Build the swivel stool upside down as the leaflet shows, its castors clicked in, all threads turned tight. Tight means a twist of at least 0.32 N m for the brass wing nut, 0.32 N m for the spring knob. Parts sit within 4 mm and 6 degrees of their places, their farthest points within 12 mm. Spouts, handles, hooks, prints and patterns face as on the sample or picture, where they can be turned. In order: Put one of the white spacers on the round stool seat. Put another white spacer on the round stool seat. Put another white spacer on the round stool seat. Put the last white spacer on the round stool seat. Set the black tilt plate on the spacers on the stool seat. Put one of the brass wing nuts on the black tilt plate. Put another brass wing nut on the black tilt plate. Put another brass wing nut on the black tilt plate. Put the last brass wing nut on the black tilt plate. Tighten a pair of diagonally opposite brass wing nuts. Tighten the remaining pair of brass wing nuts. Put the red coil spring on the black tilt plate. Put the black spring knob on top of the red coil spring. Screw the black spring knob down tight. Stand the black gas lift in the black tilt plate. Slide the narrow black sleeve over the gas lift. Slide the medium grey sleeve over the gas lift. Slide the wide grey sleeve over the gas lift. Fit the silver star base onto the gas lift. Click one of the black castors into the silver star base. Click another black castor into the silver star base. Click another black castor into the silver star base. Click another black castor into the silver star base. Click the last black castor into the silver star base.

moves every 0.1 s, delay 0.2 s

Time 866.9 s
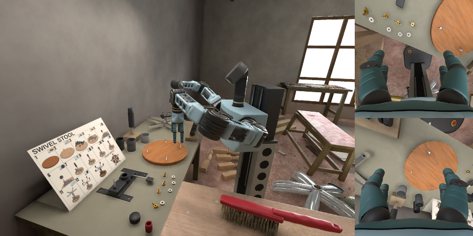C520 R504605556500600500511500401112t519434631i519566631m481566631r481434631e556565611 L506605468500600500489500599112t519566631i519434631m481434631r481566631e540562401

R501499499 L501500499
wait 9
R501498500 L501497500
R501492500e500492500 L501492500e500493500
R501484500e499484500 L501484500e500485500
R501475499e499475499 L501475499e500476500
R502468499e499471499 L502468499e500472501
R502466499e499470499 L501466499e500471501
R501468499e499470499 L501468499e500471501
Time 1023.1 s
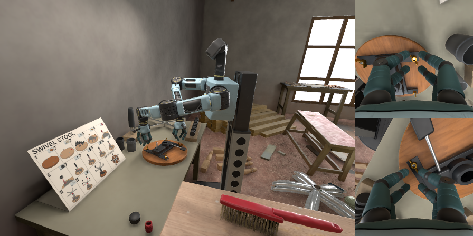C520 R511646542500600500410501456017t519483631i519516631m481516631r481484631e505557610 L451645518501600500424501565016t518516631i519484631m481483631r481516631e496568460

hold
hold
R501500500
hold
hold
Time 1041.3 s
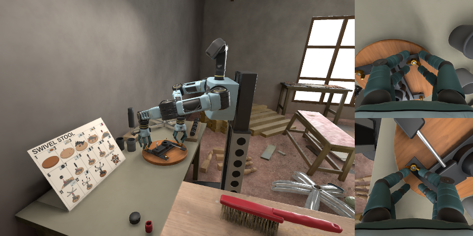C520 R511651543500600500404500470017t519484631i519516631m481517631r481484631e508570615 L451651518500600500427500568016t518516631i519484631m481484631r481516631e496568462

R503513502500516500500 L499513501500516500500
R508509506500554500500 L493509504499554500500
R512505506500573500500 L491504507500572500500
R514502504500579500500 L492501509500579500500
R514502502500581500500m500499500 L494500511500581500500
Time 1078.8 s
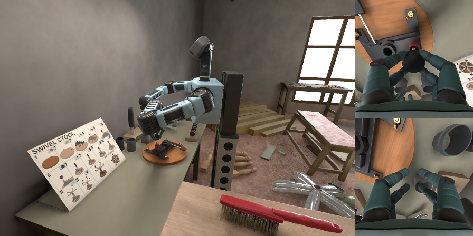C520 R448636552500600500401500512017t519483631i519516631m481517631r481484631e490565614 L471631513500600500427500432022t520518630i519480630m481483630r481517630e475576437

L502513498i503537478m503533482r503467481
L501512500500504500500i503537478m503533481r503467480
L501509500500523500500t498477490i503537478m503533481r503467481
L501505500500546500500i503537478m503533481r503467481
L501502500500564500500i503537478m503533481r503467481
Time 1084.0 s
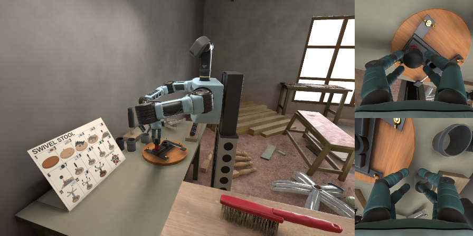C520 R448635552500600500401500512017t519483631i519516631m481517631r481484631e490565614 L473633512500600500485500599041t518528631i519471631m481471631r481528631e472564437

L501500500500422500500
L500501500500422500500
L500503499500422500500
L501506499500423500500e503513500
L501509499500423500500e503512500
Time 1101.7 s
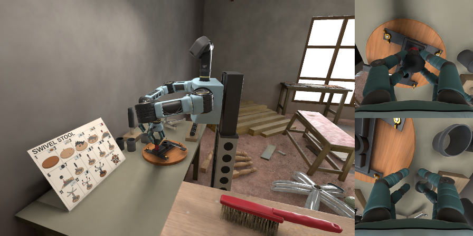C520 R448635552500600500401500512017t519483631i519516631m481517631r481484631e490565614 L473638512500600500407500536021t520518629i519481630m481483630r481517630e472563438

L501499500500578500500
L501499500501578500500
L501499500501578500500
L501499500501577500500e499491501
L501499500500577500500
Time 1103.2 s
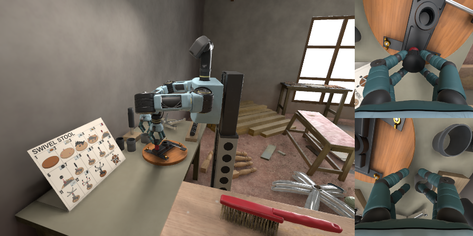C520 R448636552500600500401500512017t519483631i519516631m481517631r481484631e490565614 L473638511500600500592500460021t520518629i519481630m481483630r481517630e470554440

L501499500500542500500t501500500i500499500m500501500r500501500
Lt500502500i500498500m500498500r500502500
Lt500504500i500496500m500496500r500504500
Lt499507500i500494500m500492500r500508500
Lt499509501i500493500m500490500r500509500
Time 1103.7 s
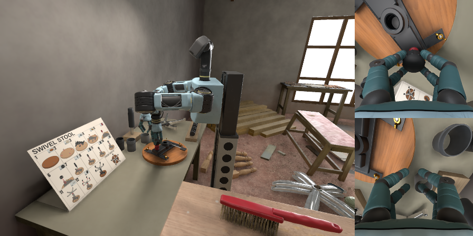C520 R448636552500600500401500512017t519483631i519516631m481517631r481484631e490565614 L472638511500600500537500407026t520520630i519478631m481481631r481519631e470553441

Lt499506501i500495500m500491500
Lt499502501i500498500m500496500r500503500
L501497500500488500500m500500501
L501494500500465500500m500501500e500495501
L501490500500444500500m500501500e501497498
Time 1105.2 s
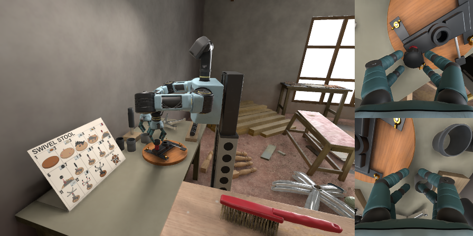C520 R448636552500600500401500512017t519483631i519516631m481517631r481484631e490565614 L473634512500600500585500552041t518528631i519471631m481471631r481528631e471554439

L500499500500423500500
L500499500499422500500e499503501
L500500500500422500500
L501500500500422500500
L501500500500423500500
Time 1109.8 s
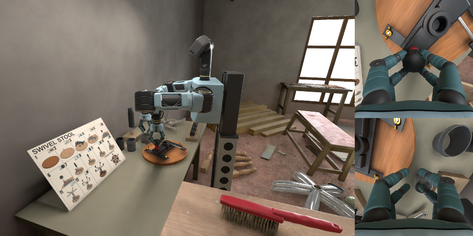C520 R448635552500600500401500512017t519483631i519516631m481517631r481484631e490565614 L473638511499600500600501496024t520519630i519479631m481485630r481515629e470552441

L502502502500543500500i501545469m501538474r501463475
Li501545469m501537474r501463474
Li501545468m501537474r501463474
Li501545468m501537474r501463474
Lt497471485i501545469m502536475r502463475
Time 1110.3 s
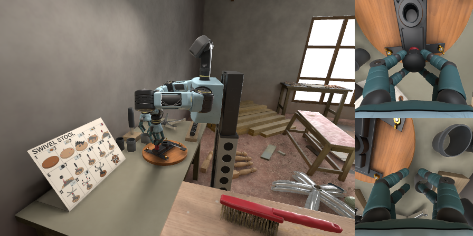C520 R448636552500600500401500512017t519483631i519516631m481517631r481484631e490564614 L472638511499600501576501435024t521519630i519479631m481486629r481515629e470551441

L503502501499503499500i502545469m502536475r502463475
L502502501499509499500i502545468m502536475r502463474
L501502500499514500500i502545468m502536475r502463474
L501502500499514500500i502545468m502536475r502463474
Li502545468m502536475r502463474
Li502545468m502536475r502463474
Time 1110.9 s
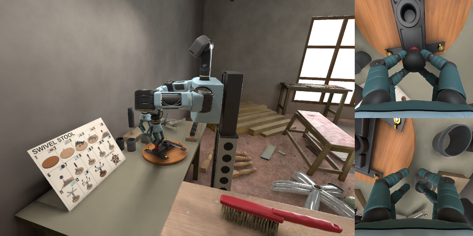C520 R448635552500600500401500512017t519483631i519516631m481517631r481484631e490564614 L472638511500600501572500431024t521519630i519479631m481486629r481515629e470551442

Li502545468m502535475r502463474
Li502545468m502535476r502463475
Li502545468m502535476r502463475
R500497501t500499500i500501500r500499500 Lt498484494i501526488m501520490r501479490
R498492502500501500500 Lt500499500i500499500m500499500r500500499
R494482505500502500500t500497500i500503500m500502500r500497500 L502499500t500502500i500498500m500498500r500502500
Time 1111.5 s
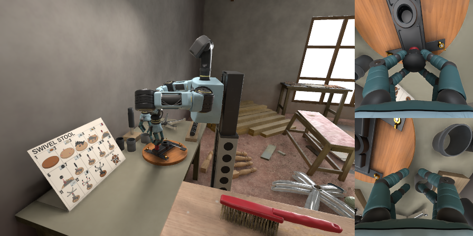C520 R448635552500600500401500512017t519483631i519516631m481517631r481484631e490564614 L472638511500600501567500426024t521519630i519479631m481487629r481515629e470551442

R491470508500504500500 L502493500t499504500i500497500m500497500r500504500
R486457512500506500500t500496500i500505500m500505500r500495500 L502484500t499510500i500492500m500487501r500512501
R481446517500507500500 L501472500t499511501i500491500m500484501r500515501
R476440521500508500500t500495500i500505500m500506500r500495500 L493468494500498500500t498508501i500495500m500484501r500512501
R471438525500509500500i500504500m500504500 L478471484500494500500t498502500m500493500r500505500
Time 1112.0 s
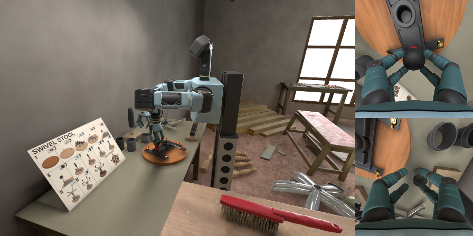C520 R444626555500600500401500517025t519479631i519520631m481520631r481480631e491561615 L472636511500600500566500425039t521527630i519472631m481478630r481523630e470550441

R467439527500509500500t500495500i500506500m500505500r500495500 L462480473500490500500t499499500m500499500r500501500
R463442530501509500500m500504500 L448489464500487500500
R460447533501509500500t500495500i500506500m500506500r500494500 L443497461500487500500
R457454536501509500500i500504500m500504500 L445504462500487500500
R456466538500508500500t500495500i500505500m500505500r500495500 L455508468500489501500
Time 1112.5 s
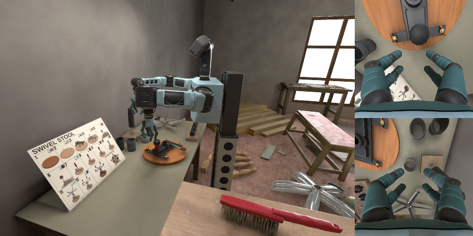C520 R432602566500600499404500529038t519473631i519527631m481527631r481473631e491552616 L460627503501600500574500432046t519531631i519469631m481469631r481531631e473546433

R457481537500508500500i500503500 L468510476499492501500
R465495531501506501500i500503500m500503500r500497500 L481509485499495501500
R475504522501505501500 L491506492
R485508514
R493508508
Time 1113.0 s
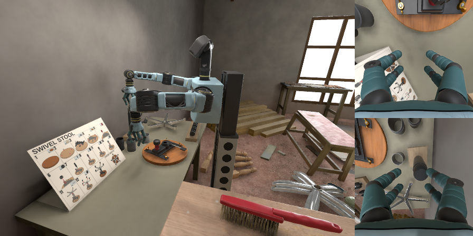C520 R415592580501600499408501539049t519468631i519532631m481532631r481468631e486547609 L444630493501600500581500442046t519531631i519469631m481469631r481531631e475549428

hold
R501503501 L501499500
hold
hold
hold
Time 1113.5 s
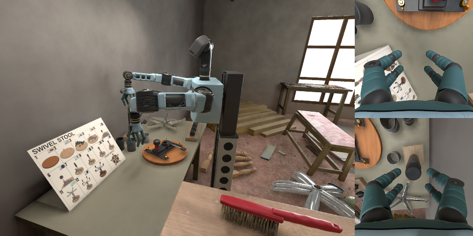C520 R413594583500600500408500540049t519468631i519533631m481533631r481467631e485548607 L444630492500600500582500442046t519531631i519469631m481469631r481531631e475549428

hold
hold
L501500500
R502499499
hold
L501500500
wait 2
R502505500
R502512500
R502521500
R502527500
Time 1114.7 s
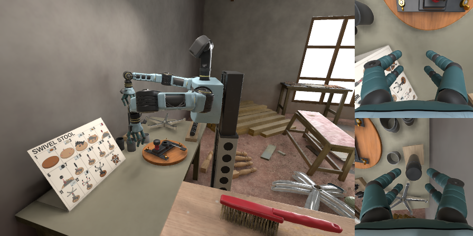C520 R413595582500600500408500540049t519468631i519533631m481533631r481467631e485548607 L444630493500600500582500442046t519531631i519469631m481469631r481531631e475549428

R502531500
R502532500
R502528500
R502523500t500505500i500495500m500495500r500505500
R502517500
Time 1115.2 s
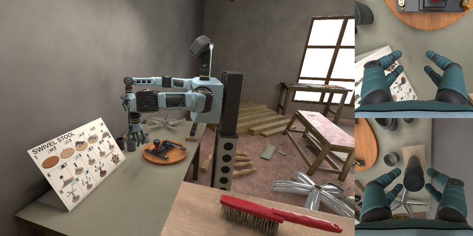C520 R413606582500600500408500540049t519468631i519533631m481533631r481467631e485553608 L444630493500600500582500442046t519531631i519469631m481469631r481531631e475549428

R501512500t500505500i500495500m500495500r500505500
R501507500t500506500i500495500m500495500r500506500
Rt500506500i500495500m500495500r500506500
Rt500506500i500495500m500495500r500506500
Rt500501500i500495500m500494500r500506500
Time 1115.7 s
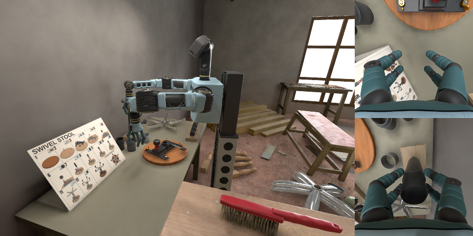C520 R413612583500600500408500540036t519475631i519527631m481527631r481474631e486556608 L444630493500600500582500442046t519531631i519469631m481469631r481531631e475549428

Rt500502499i500498499m500498499r500502499
Rt500514495i500480493m500480493r500520493
Rt500524490i500466484m500466484r500534483
Rt499524489i500465483m500465482r500535482
R501496499t499523490
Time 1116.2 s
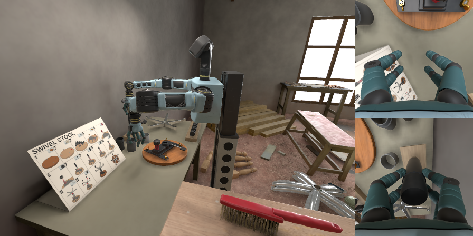C520 R413613583500600500408500540029t519478631i519523631m481523631r481478631e486556608 L444630493500600500582500442046t519531631i519469631m481469631r481531631e475549428

R501492499m500465483
R501486499t499521491
R502480499t499524489i500462479m500461479r500537479
R502474499t498527487i500459476m500458475r500541475
R503472499t498530484i500456471m500455470r500544470
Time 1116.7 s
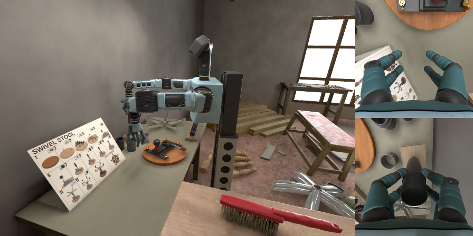C520 R413612583501600500408501540026t520480630i519522631m481522631r481479631e486556608 L443631493500600500582500442046t519531631i519469631m481469631r481531631e475549428

R504469498t498529485
R505471497
R510473493
R518477488
R528479480
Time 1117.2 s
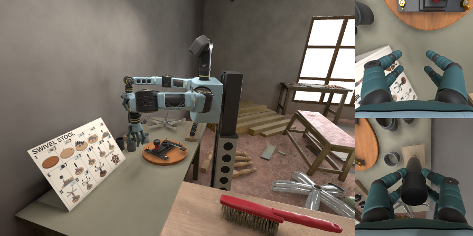C520 R413603582500600500408500540025t520481630i519521631m481522631r481479631e486552609 L443630493500600500582500442046t519531631i519469631m481469631r481531631e475549428

R537478473e511491515
R547477466e511491515 Le498498504
R555476460e511490514
R560475456e509491511
R563476454e506492507
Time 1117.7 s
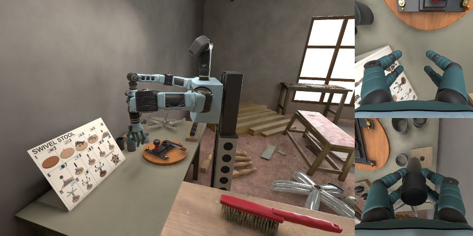C520 R425596573500600500408500540025t520481630i519521631m481522631r481479631e489549614 L444631493500600500582500442046t519531631i519469631m481469631r481531631e475549428

R564477454e502491501
R564478454e500490498
R564480454e496490492
R565481453e494488489
R565483453e491487484
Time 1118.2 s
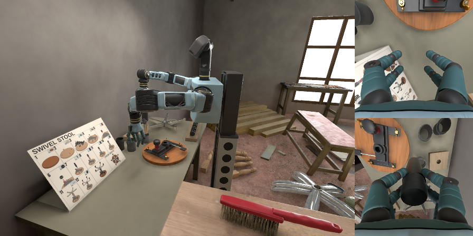C520 R449588555499600500408499540025t520481630i519521631m481522631r481479631e492546617 L444631493500600500582500442046t519531631i519469631m481469631r481531631e475548428

R565486453
R562490455
R558494459
R548497466
R536499475
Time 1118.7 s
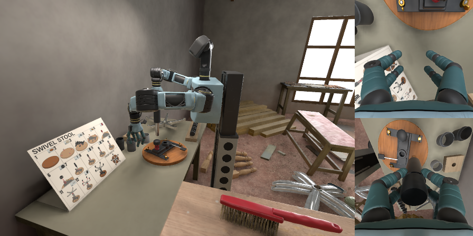C520 R473584537499600500408499540025t520481630i519521631m481522631r481479631e489541611 L444630493500600500582500442046t519531631i519469631m481469631r481531631e475548428

R523501485
R513502493
R507503499
R504502502500500500500
R502501502
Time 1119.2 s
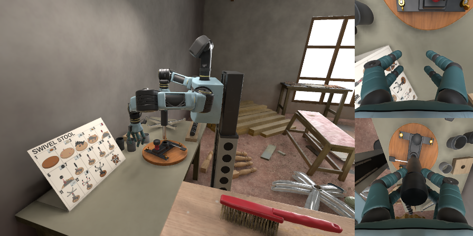C520 R484586528500600500408500540025t520481630i519521631m481522631r481479631e485539604 L444631492500600500582500442046t519531631i519469631m481469631r481531631e475548428

hold
Rt498528486i501456471m501455470r501544470
R502496500i501456471m501455470r501544470
Ri501456471m501455470r501544470
Ri501456471m501455470r501544470
Ri501456471m501455470r501544470
Ri501456471m501455470r501544470
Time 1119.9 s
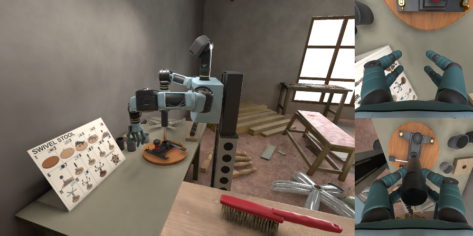C520 R485587529500600500408500540025t520481630i519521631m481522631r481479631e485540605 L444631492500600500582500442046t519531631i519469631m481469631r481531631e475548428

R501497500i502456471m501455470r501544470
R501501500501500500500i502456471m502455470r502544470
R502506500i502456471m502455470r502544470
R502510499i502456471m502455470r502544470
R502511499501500500500i502456471m502455470r502544470
R502512500i502456471m502455470r502544470
R502511500i502456471m502455470r502544470
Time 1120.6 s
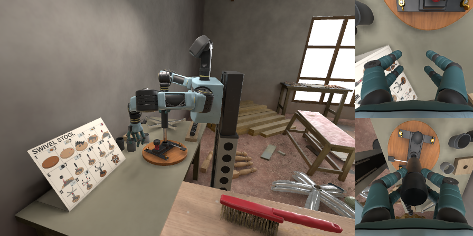C520 R485590529500600501408500540025t520481630i519521631m481522631r481479631e485541604 L444631492500600500582500442046t519531631i519469631m481469631r481531631e475548428

R502511500i502456470m502455469r502544469
R502511500i502456470m502455469r502544469
R502509500i502456471m502455470r502544470
Ri502457471m502455470r502544470
R500504501i502457471m502455470r502544470
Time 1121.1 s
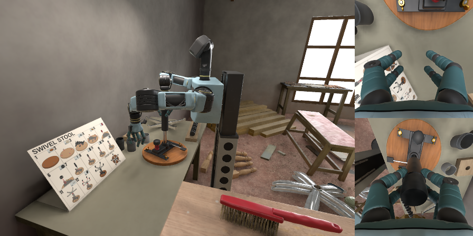C520 R485595529500600501408500540025t520481630i519521630m481522631r481479631e484544604 L444630492500600500582500442046t519531631i519469631m481469631r481531631e475548428

Ri502457471m502455470r502544470
Ri502457471m502455470r502544470
Ri502457471m502455470r502544470
R502503500i502457471m502455470r502544470
R501507500i502457471m502455470r502544470
R501512500i502457471m502455470r502544470
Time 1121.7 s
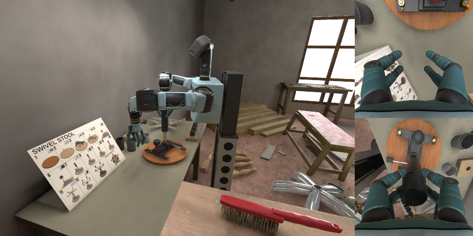C520 R485597529500600501408500540025t520481630i519521630m481522631r481479631e484545604 L444631492500600500582500442046t519531631i519469631m481469631r481531631e475548428

R501516501i502457471m502455470r502544470e499507499
R502517501t497528487i502457471m502455470r502544470e499507499
R502516501i502457471m502455470r502544470e499507499
R501513501i502457471m502455470r502544470e500504500
R501511501i502457471m502455470r502544470e500503501
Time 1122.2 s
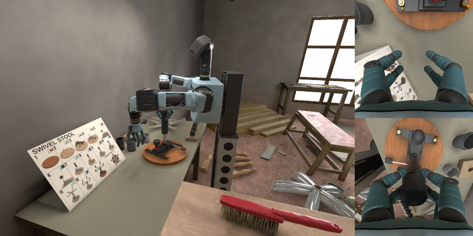C520 R485601529500600501409500540025t520481630i519521630m481522631r481479631e484546604 L444630492500600500582500442046t519531631i519469631m481469631r481531631e475548428

R501508501i502457471m502455470r502544470
Ri502457471m502455470r502544470
Rt499530484m500456471
hold
hold
hold
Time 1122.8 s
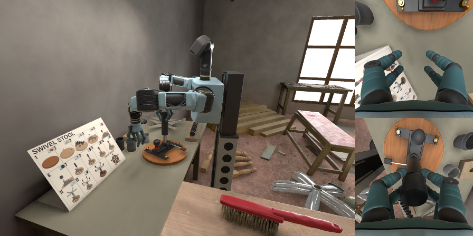C520 R485603529500600501408500540024t520481630i519521630m481522631r481479630e484547604 L444630492500600500582500442046t519531631i519469631m481469631r481531631e475548428

R501504500
R501500500
R501497500
R501494500
hold
R502494500
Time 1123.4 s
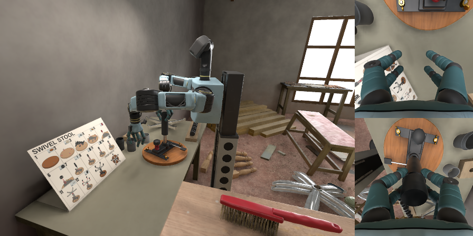C520 R485603529500600502408500540024t521481629i519521630m481522631r481479630e484547604 L444631492500600500582500442046t519531631i519469631m481469631r481531631e475548428

R502494500
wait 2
R502498500t499515494i500475489m500474489r500525489
Rt499500500i500501500m500501500r500501500
Rt500498500i500502500m500502500r500498500
R501498500t500496500i500503500m500504500r500496500
Rt499489501i500509500m500509500r500490500
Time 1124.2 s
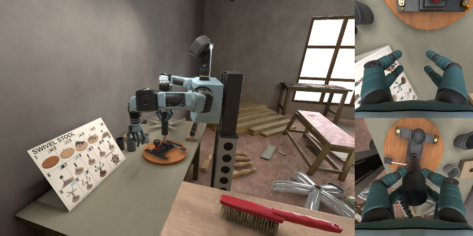C520 R485603529500600502408500540026t521481630i519522631m481523631r481478631e484547604 L444630492500600500582500442046t519531631i519469631m481469631r481531631e475548428

Rt499487501i500511500m500510500r500489500
Rt498490501i500508500m500507500r500492500
Rt499496500i500503500m500502500
Rr500499500
hold
